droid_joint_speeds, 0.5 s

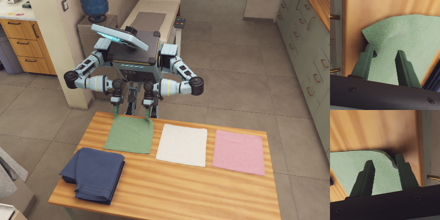R joints 117 26 -96 128 -130 94 13, 460 -63 839, 53 0 -84, -84 0 -53, 35. L joints 120 46 -97 137 -130 88 4, 462 165 851, 54 2 -84, 84 0 54, 36. Torso joints 335. Base. Camera 1586 494 2033, -71 -13 -69, -18 98 0

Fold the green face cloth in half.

[0.12, 0.04, 0.23, -0.09, 0.48, 0.03, -0.18, 0.62, 0.18, 0.03, 0.11, -0.12, 0.52, -0.02, -0.17, 0.62, -0.001, 0.000, 0.000, 0.000]
